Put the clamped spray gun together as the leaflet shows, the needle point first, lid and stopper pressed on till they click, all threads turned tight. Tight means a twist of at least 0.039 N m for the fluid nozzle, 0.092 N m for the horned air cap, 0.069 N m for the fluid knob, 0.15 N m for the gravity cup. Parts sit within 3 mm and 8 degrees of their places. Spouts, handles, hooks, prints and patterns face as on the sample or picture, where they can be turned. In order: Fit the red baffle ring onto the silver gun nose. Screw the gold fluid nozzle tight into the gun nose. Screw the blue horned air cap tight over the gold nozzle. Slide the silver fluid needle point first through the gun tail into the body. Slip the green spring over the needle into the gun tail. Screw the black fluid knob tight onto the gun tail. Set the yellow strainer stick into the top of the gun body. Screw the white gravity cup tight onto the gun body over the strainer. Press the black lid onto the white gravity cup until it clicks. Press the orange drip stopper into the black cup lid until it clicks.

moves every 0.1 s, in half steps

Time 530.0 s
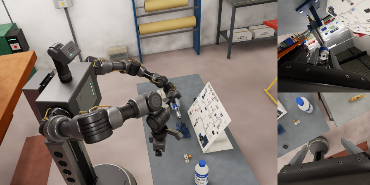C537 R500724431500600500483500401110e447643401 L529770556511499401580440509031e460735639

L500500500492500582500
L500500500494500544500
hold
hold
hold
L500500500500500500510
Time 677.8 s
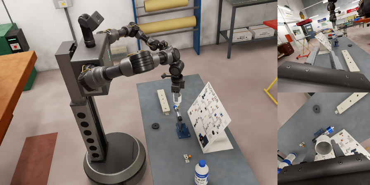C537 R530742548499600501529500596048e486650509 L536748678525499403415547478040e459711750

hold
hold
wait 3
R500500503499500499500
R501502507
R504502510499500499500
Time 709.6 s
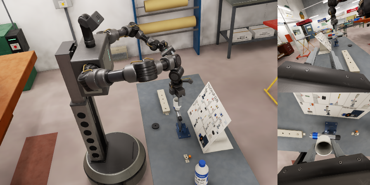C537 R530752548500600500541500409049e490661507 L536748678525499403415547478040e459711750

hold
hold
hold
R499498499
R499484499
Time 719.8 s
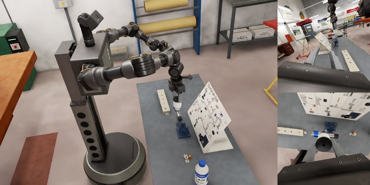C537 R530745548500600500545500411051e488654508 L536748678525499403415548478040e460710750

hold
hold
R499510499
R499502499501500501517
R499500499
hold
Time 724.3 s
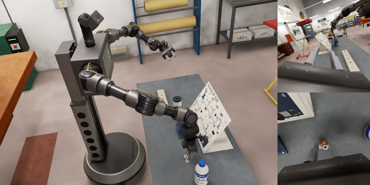C537 R540802486500600500517501402034e486701492 L536748678525499403415547478040e460710750

R499522499
R500514500
hold
hold
hold
R500500500500500500473
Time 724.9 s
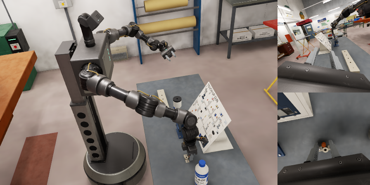C537 R540806486500600501517501402034e486704493 L536748678525499403415547478040e460710750

hold
hold
hold
hold
hold
R500496500
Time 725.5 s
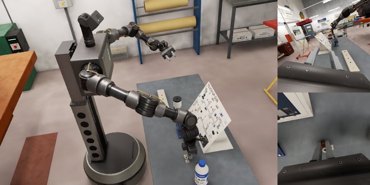C537 R540806486500600501517501402013e486704493 L536748678525499403415547478040e460710750

R500492500
R500486500
R500480500
R500476500
R500480500
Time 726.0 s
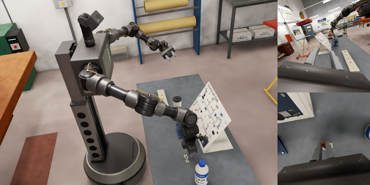C537 R540801486500600501518501402013e486701491 L536748678525499403415547478040e460710750

R500488500
hold
hold
hold
R498488510
R495472521
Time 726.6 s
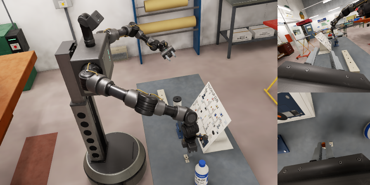C537 R540799487500600501517501402013e486700491 L536748678525499403415547478040e460710750

R495452535e495454486
R490438545
R490422553
R488410558
R490402559
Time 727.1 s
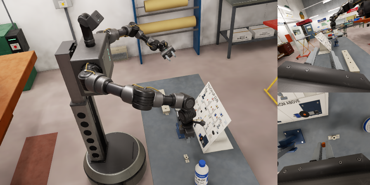C537 R538781500500600501517500402013e484687486 L536748678525499403415547478040e460710750

R487400559
R487398559
R488398560e497430511
R488400563501502501500e501424521
R487402568e501422527
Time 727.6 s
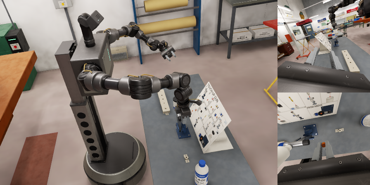C537 R535756514500600501517501401013e482671488 L536748678525499403415547478040e460710750

R487408573e502422537
R488414577e503424544
R488422586e504424554
R488432589e507440554
R489448590e511460553
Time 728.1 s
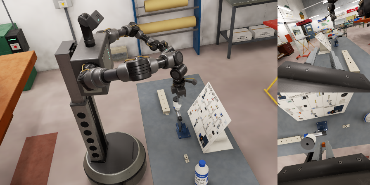C537 R532737535500600501516501401013e483653498 L536748678525499403415547478040e460710750

R490464583e514476550
R492486568
R494502549
R498514527
R498518510
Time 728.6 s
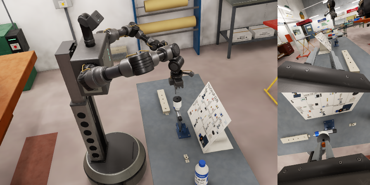C537 R530735548500600501516501401013e486650507 L536748678525499403415547478040e460710750

R500514500
hold
hold
hold
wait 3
R499502501
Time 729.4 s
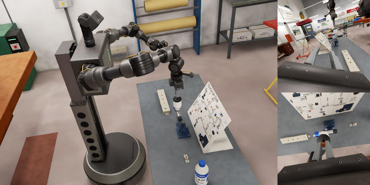C537 R530737548500600501517501401013e486651507 L536748678525499403415547478040e460710750

R499506501
R499510501497500500500
R499510501
R499510501
R497510500
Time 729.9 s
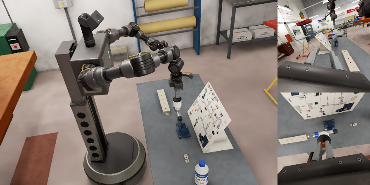C537 R530739548500600500517500401013e487652507 L536748678525499403415547478040e460710750

R499510499
R500510500
R500510500
R500512500
R500510500
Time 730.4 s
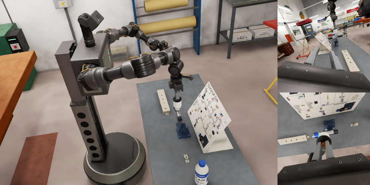C537 R530742548500600500517500401013e488654507 L536748678525499403415547478040e460710750

R500510500
R499510499
R499512499
R499514499
R500518500
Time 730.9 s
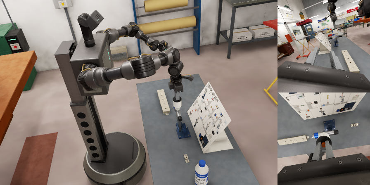C537 R530743548501600500516500401013e488655507 L536748678525499403415548478040e460710750

R500520500
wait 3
R499520499
R499524499
R499526499
R499530499
R500532497
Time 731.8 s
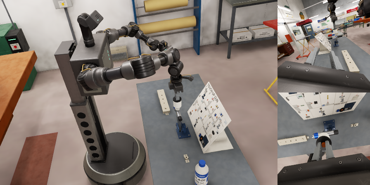C537 R530743548501600500516500401013e488656507 L536748678525499403415548478040e460710750

R500536497
R499538499
R499540499
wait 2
R500542497
R500544497
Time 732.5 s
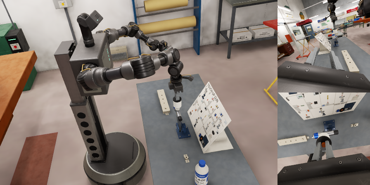C537 R530743548501600500516500401013e488656507 L535748678525499403415548477040e460710750

R500546497
R500548497
R502550496
hold
R509506497500500500500
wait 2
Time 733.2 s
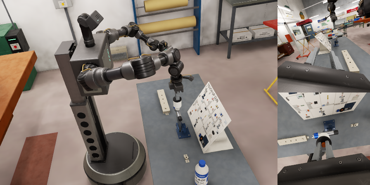C537 R530743548500600500517500401013e488656507 L536748678525499403415547477040e460710750

hold
hold
hold
R504502499500500500500
hold
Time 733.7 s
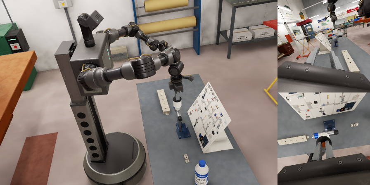C537 R530743548500600500517500401013e488656507 L536748678525499403415548477040e460710750

hold
hold
R500500500500500500500
hold
hold
hold
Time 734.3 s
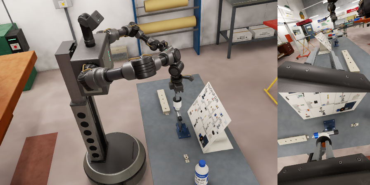C537 R530743548500600500517500401013e488656507 L536748678525499403415547478040e460710750

hold
R501500499500500500518
hold
hold
hold
R500494500
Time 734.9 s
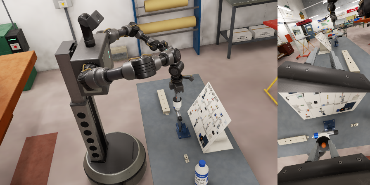C537 R531743548500600500517500401031e488656507 L536748678525499403415547478040e460710750

R503482500500500497500
R503462500500500497540e490472504
R496442501500500500540e480448511
R480430508500500500540e474440508
R457426519500500500540e469444499
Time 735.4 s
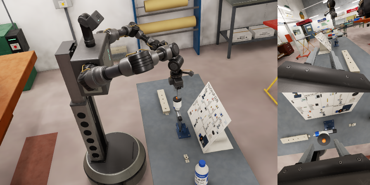C537 R530733548501600500517500401073e485647508 L536748678525499403415547478040e460710750

R441432525500500500537e466446493
R438444525e463446499
R446458521e469454499
R457470519
R473480512
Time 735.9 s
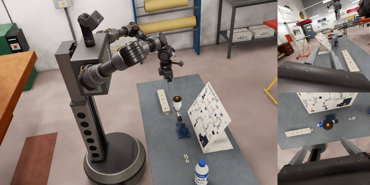C537 R516720554501600500517500401110e477636507 L536748678525499403415547478040e460710750

hold
hold
hold
R500500500
hold
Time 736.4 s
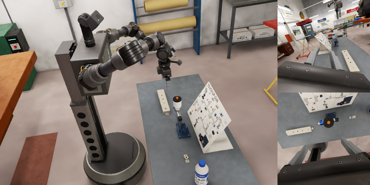C537 R515719555501600500517500401110e477635507 L536748678525499403415547478040e460710750

hold
hold
hold
hold
hold
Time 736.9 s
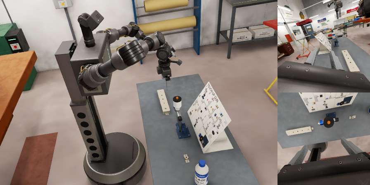C537 R515719555501600500517500401110e477635507 L536748678525499403415547478040e460710750

done
